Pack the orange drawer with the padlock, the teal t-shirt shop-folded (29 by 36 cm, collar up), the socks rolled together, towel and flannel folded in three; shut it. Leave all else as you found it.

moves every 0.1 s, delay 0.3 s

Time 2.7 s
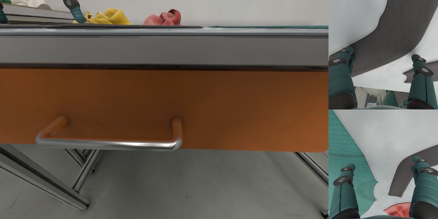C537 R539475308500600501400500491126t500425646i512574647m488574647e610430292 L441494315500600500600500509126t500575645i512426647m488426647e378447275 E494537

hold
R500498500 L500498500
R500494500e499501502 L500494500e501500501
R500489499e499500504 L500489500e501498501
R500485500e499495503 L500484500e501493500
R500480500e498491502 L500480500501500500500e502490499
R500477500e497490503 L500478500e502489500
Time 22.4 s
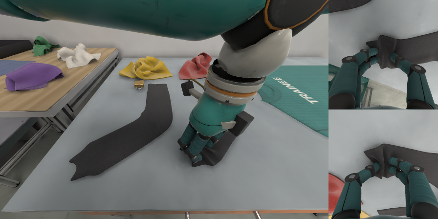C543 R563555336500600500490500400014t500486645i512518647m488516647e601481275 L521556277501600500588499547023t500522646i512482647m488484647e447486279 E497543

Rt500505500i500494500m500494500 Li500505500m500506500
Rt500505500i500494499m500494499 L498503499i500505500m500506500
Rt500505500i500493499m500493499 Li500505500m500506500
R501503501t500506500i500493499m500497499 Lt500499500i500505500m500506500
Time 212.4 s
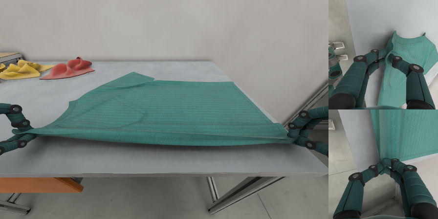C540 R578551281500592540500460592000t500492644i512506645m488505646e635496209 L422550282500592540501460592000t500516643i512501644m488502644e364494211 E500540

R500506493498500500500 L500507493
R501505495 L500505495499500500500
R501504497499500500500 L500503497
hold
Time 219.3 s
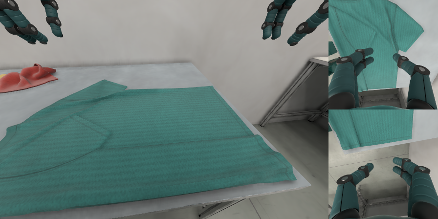C540 R567505318500600505501495600043t500469645i512529647m488530647e618463261 L437505318499600505500495600044t500531645i512470647m488470647e388463268 E500540

hold
hold
hold
hold
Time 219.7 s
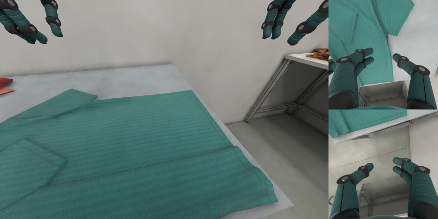C540 R567505318500600505501495600043t500469645i512529647m488530647e616463261 L437505318499600505500495600044t500531645i512470647m488470647e385463264 E500540

hold
hold
hold
hold
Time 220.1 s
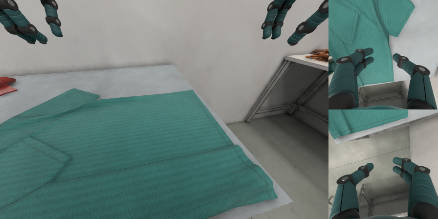C540 R567505318500600505501495600043t500469645i512529647m488530647e616463262 L437505318499600505500495600044t500531645i512470647m488470647e385463264 E500540

hold
R494502502500499500500t500504500i500496500m500495500 L495502501500499500500m500501500
R487503503500498500500t500505500i500495500 L488504502500498500500t500495499i500504499m500505499
R479506505500498500500t500502500i500499500m500499500 L481506503500498500500t500498500i500502500m500502500
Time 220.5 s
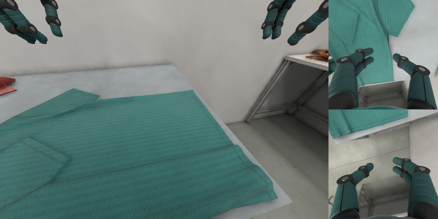C540 R567505318500600505501495600043t500469645i512529647m488530647e616463262 L437505318500600505500495600044t500531645i512470647m488470647e385463264 E500540

R474509507500497500500t500507499i500495499m500494499 L477508505500497500500t500493499i500506499m500506499
R471511509500496500500t500501500i500499500m500499500 L474511507500496500500t500501501i500500501m500499501
R470512510500495500500t500508498i500494499m500493499 L473513507499495500500i500499500m500499500
R470514510500495500500t500499500i500500501m500501500 L473514508500495500500
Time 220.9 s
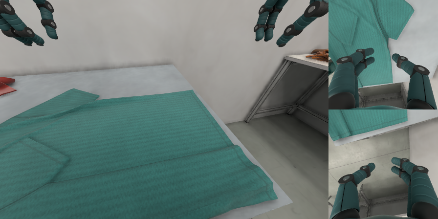C540 R559508320500600505497495600035t500474645i512526646m488526647e610465267 L430507320499600505497495600037t500527645i512473646m488473646e382464261 E500540

R472515510500496500500m500501500 L474515508500496500500i500499500
R474516510500496500500t500496501 L477516509500496500500
R476516511500495500500i500501500 L480517510500496500500
R479518512500495500500 L482517511500496500500
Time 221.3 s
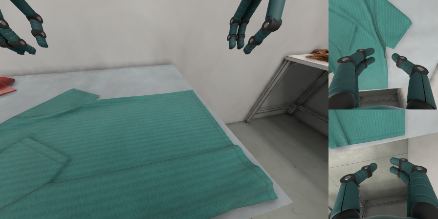C540 R547513324500600504491496599029t500477644i512523646m488523646e600469273 L419513323499600504491496599039t500529646i512472646m488473646e379465258 E500540

R481518512500496500500 L484518512500495500500
R483519512500496500500 L488519512500495500500
R485519513500496500500 L491519513500496500500
R487520513500497500500 L493519515500497500500
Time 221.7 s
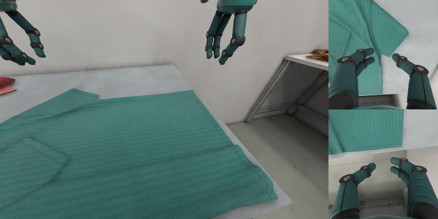C540 R537520329500600503484497599033t500474645i512524647m488524646e590473278 L410520327499600503484497599040t500529646i512472647m488473646e379468258 E500540

R489521514500498500500 L495521516499498499500
R490522514499499500500 L495522516
R490523514 L496524516
R491525514500500500500 L496525516500500500500
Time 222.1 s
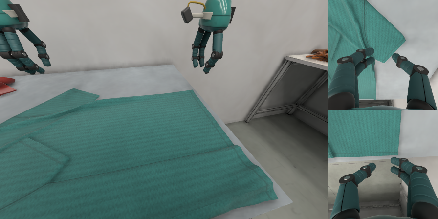C540 R531530336500600502479498598033t500474645i512524647m488524646e581476280 L406530334500600502478498598040t500529646i512472647m488473646e383473261 E500540

R492527514 L496526517499500500500
R494526514499500500500 L496526517
R495524512 L497525515500500500500
R496519510 L497520512500500500500
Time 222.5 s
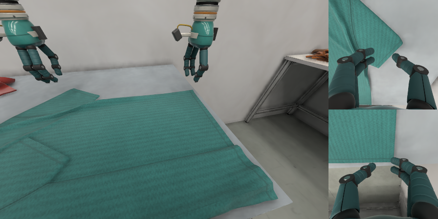C540 R527541342500600501478499598033t500474645i512524647m488524646e571480282 L404541341500600501478499598040t500529646i512472647m488473646e391477267 E500540

R498513507 L498513508
R499507503 L500506504
L500502501
hold
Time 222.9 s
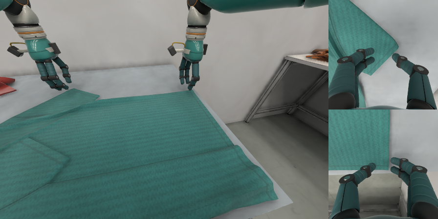C540 R525550347500600500478500598033t500474645i512524647m488524646e562483282 L403550346500600500479500598040t500529646i512472647m488473646e400481272 E500540

hold
hold
hold
R501502500 L500503500
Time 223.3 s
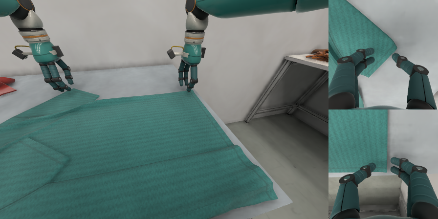C540 R525551347500600500478500598033t500474645i512524647m488524646e561483282 L403550347500600500479500598040t500529646i512472647m488473646e400481272 E500540

R501504499 L499505499
R501505499 L498506499
R502504499 L498505499
R502505499 L499505499
R501505499 L499505499
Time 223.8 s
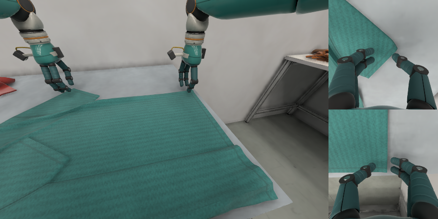C540 R525552346500600500478500598033t500474645i512524647m488524646e561484282 L403552347500600500479500598040t500529646i512472647m488473646e400482272 E500540

R501505499 L499506500
R501505499 L499505500
L499503500
hold
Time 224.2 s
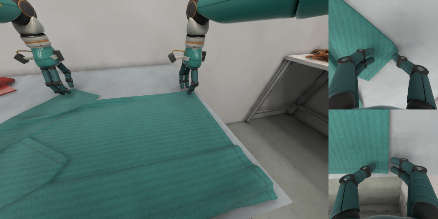C540 R526554346500600500478500598033t500474645i512524647m488524646e562485282 L402554346500600500479500598040t500529646i512472647m488473646e400483272 E500540

hold
hold
R500501500 L501502499
R500503500 L501503499
R500504499 L500503500
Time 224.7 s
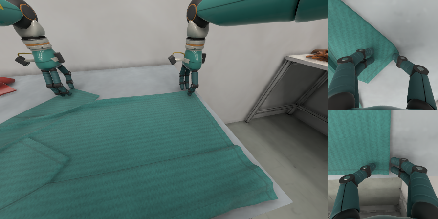C540 R526555346500600500478500598033t500474645i512524647m488524646e562485281 L402555346500600500479500598040t500529646i512472647m488473646e401483272 E500540

R500504500 L500503501
R500504500 L500503500
R500503500 L500503500
R500504500 L499504500
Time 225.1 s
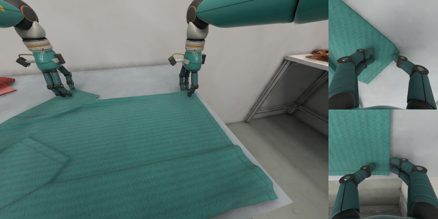C540 R526556346500600500478500598033t500474645i512524647m488524646e562486281 L402556346500600500479500598040t500529646i512472647m488473646e401484272 E500540

L500504500
Rt500500501
hold
Lm500499501
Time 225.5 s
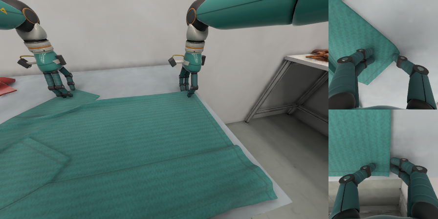C540 R526557346500600500478500598033t500475645i512524647m488524646e561486281 L402557346500600500479500598040t500529646i512472646m488473646e402484273 E500540

Rt500499501
Lt500499500
hold
Li500499501m500498501
Rt500498501
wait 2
Rt500504501i500495500m500496501 L500503500t500495500i500505500m500505500
R500503501t500504500m500496500
Rt500505500i500495500m500495500 Lt500495500i500505500m500505500
R500503501t500505500i500495500m500494500 L499503501t500495500i500505500m500505500
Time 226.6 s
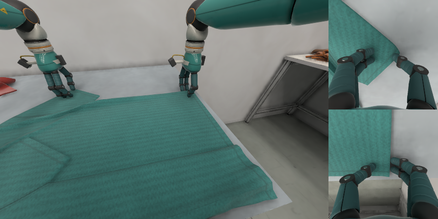C540 R526557346500600500478500598032t500475645i512524647m488524646e561486282 L402557346500600500479500598039t500529646i512472646m488473647e402484273 E500540

Rt500505500i500495500 Lt500495500m500505500
Rt500505500i500495500m500495500 Lt500495500i500504500m500505500
Rt500505500i500495500m500494500 Lt500495500i500504500m500505500
Rt500504500i500494500m500494500 Lt500495500i500504500m500505500
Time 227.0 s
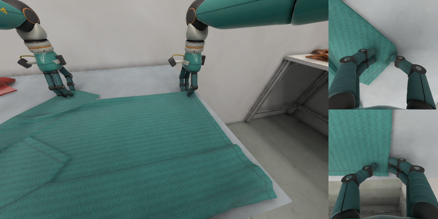C540 R526556346500600500478500598022t500480645i512518647m488519647e561486281 L402557346500600500479500598027t500522645i512478646m488478647e401484273 E500540

Rt500504500i500494500m500494500 Lt500495500i500504500m500505500
R500504500t500504501i500494500m500494500 Lt500495500i500504500m500505500
Rt500504501i500494500m500494500 Lt500495500i500504500m500505500
Rt500504501i500494500m500494500 L500504500t500496500i500504500m500505500
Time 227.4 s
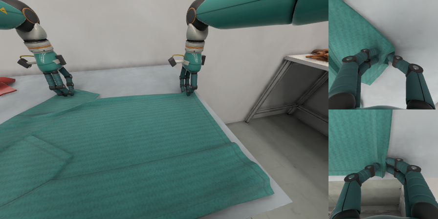C540 R526556346500600500478500598009t500485645i512512647m488511647e561486281 L402557346500600500479500598016t500516645i512483646m488484647e401484273 E500540

Rt500505500i500494500m500494500 Lt500496500i500504500m500505500
Rt500501499i500493499m500493499 Lt500496500i500504500m500505500
Rt500507497i500494497m500494497 Lt500496500i500504500m500505500
Rt500517492i500486493m500486493 Lt500496500i500504500m500505500
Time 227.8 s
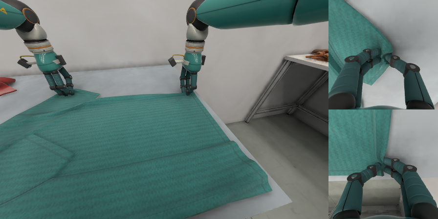C540 R526556346500600500478500598001t500488646i512507648m488507648e561486281 L402557346500600500479499598007t500511645i512486646m488488647e401484273 E500540

Rt500527486i500480489m500480489 Lt500496501i500504501m500505500
Rt500529484i500477487m500477487 Lt500495500i500504501m500506500
R500503501 Lt500500499i500505500m500501499
Lt500500499i500506500
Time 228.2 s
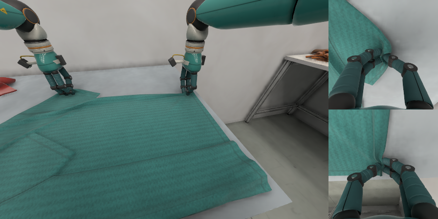C540 R526556346500600500478500598000t500489645i512505647m488505647e561486281 L402557346500600500479500598000t500508646i512490646m488492647e401484273 E500540

R500504500 Li500507499
L499503500i500504500
Lt500489495i500508496m500509497
Lt500479489i500515492m500516493
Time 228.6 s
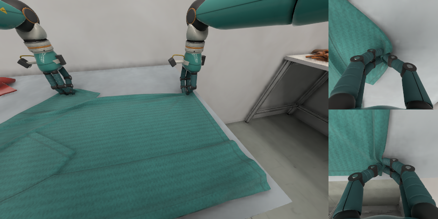C540 R526556346500600500478500598000t500491645i512505647m488505647e561486281 L402557346500600500479500598000t500508646i512494647m488492647e401484273 E500540

Lt500472483i500521488m500521489
L500504500
hold
hold
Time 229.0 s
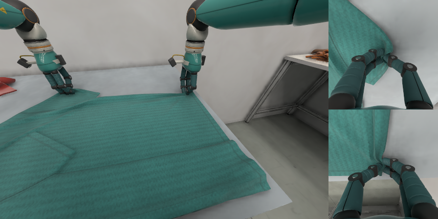C540 R526556346500600500478500598000t500491645i512505647m488505647e561486281 L402557346500600500479499598000t500507645i512496647m488494646e401484273 E500540

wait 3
R500505501
L500505500
R500504500
Rt500525485
L499504500
hold
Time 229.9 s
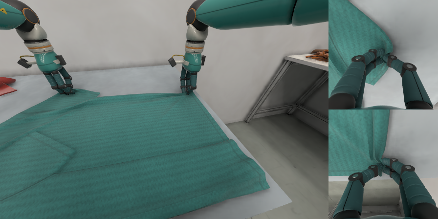C540 R526557346500600500478500598000t500492645i512505647m488504647e561486281 L402557346500600501479499598000t500507645i512496647m488494646e401484273 E500540

R500505500i500478488
R500504500
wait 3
L500503500
hold
hold
R500503500 L500502500
R500502499501500500500 L500500500
R500499499 L499496499501500500500
R501497499502501500500 L500493499502500500500
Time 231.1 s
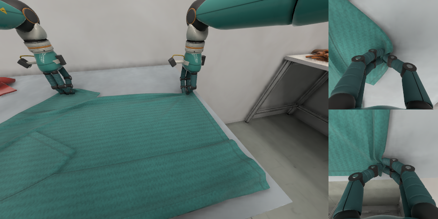C540 R526557346500600500478500598000t500492645i512505647m488504647e561486281 L402557346500600500479500598000t500507645i512496647m488494646e401484273 E500540

R501495498503501501500 L500491498502500500500
R501495498503500501500 L500490498502500500500
R501495498 L500490498502500501500
R500495498502500500500 L500492498502500501500
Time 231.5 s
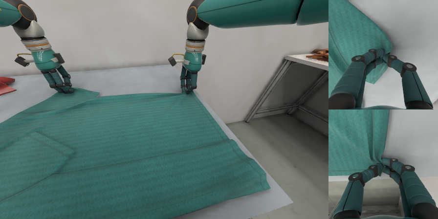C540 R526555345500600503479497598000t500492644i512505647m488504647e566486281 L402555346500600502479498598000t500507645i512496647m488494646e397483270 E500540

R500495499503500501500 L499492498
R500495499 L500493499501500500500
R501496499501500500500 L501494499
R500498499501500500500 L500497499501500500500
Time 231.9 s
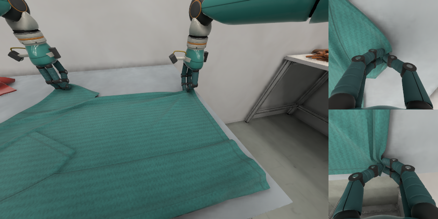C540 R526552345499600507479493597000t500492644i512505647m488504647e571486280 L402550345498600506479494598000t500507645i512496647m488494646e393481268 E500540

L500499500
hold
hold
hold
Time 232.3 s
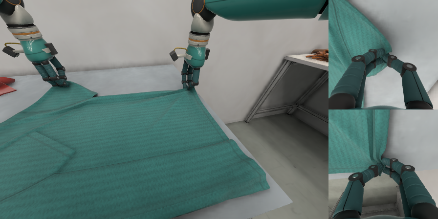C540 R526551345498600509479490597000t500492644i512505647m488504647e572486280 L402548345498600507479492597000t500507645i512496647m488494646e391480267 E500540

hold
R500502500 L500502499
hold
hold
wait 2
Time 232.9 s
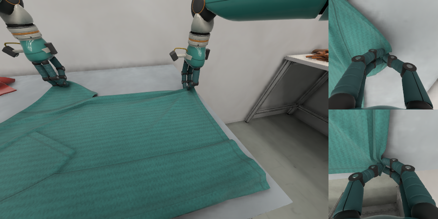C540 R526551345498600509479491597000t500492644i512505647m488504647e572486280 L402548345499600507479493597000t500507645i512496647m488494646e391480267 E500540

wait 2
R500500499501500500500 L500497499501499500500
R500499498502500501500 L500494497
R501497498503500501500 L501490495502500501500
R501496498503500501500 L502488494503500501500
R501496497504500501500 L501486492504500501500
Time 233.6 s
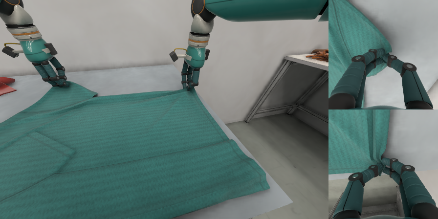C540 R526551344498599511479489597000t500492644i512505647m488504647e573486280 L402547344498600508478492597000t500507645i512496647m488494646e390480266 E500540

R501496497504500501500 L502486491504500501500
R501495496504500501500 L502486490503500501500
R501496496504500501500 L502486490503500501500
R502496496504500501500 L502487490504500500500
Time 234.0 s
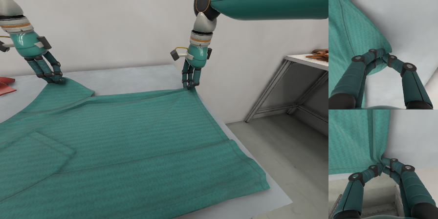C540 R527549343496599517479483596000t500492644i512505647m488504647e578487279 L403541341497599514478486597000t500507645i512496647m488494646e384477261 E500540

R501496495504500501500 L503488489503500500500
R501496495504500501500 L503489488502500501500
R501496495503500501500 L503489488502500501500
R502496495502500501500 L503489487502500500500
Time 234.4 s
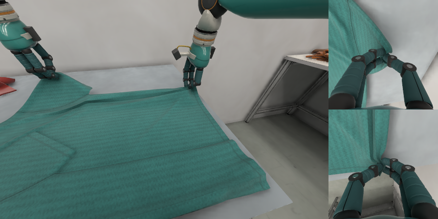C540 R527547342495597522479477595000t500492644i512505647m488504647e584487277 L404535337496598519478481596000t500507645i512496647m488494646e378474256 E500540

R501496495502500501500 L503490486502500500500
R502496495503500501500 L503491485502500500500
R502496494503500500500 L503491485502500501500
R502497493502500500500 L503492485502500501500
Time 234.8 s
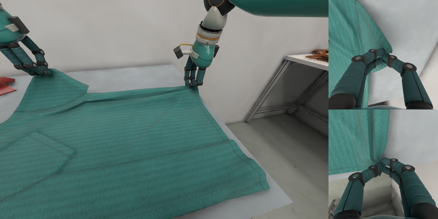C540 R528545340494596527480473594000t500492644i512505647m488504647e588487275 L405530332495597522478477595000t500507645i512496647m488494646e374471251 E500540

R502498494502500500500 L503493485502500500500
R501498494502500501500 L504495484502500500500
R501498494503500501500 L504495484
R502498494 L503496485501500501500
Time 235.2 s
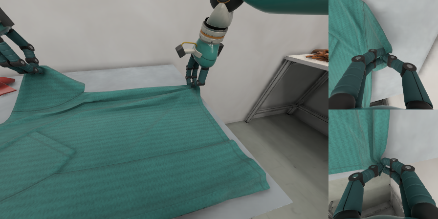C540 R528543337493595531480468593000t500492644i512505647m488504647e591488274 L406526324494596526479473594000t500507645i512496647m488494646e370467245 E500540

R502499494502500500500 L503496485502500501500
R501499494502500501500 L503496484
R501499493502500501500 L504497483501500500500
R502499493502500500500e507497497 L504498483501501500500
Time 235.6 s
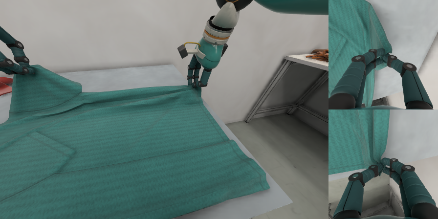C540 R529542335492594534480465592000t500492644i512505647m488504647e594488272 L408525318493596529479471593000t500507645i512496647m488494646e367465240 E500540

R502499493502500500500 L504498483502500500500
R501499494502500501500 L504498484502500500500
R501500495502500501500 L503499485
R501500496 L502499489501500501500
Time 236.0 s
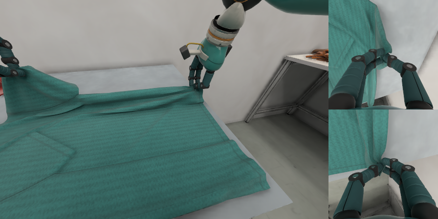C540 R529542331492592537480462590000t500492644i512505647m488504647e597488271 L409523311493595531479468593000t500507645i512496647m488494646e365461235 E500540

R501500497501500500500 L502500492
hold
hold
hold
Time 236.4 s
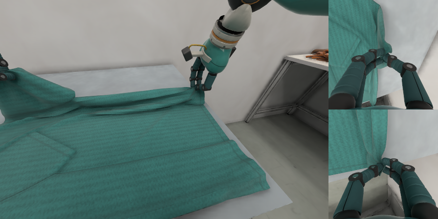C540 R530542329491591539481460589000t500492644i512505647m488504647e599488269 L411523305492594533479466592000t500506645i512496647m488494646e364459231 E500540

hold
hold
R500499500 L500499500
hold
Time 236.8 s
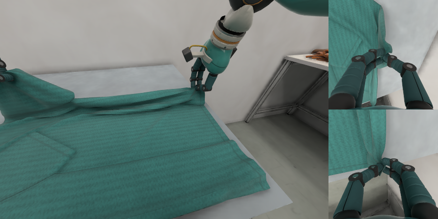C540 R530542329491591540481459589000t500492644i512505647m488504647e599488269 L411523305492594533479466592000t500506645i512496647m488494646e364459231 E500540

R500499500
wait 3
R501500501 L501500501
R502500502 L502500504 B498501502
R504500504 L503500507500501500500 B496501503
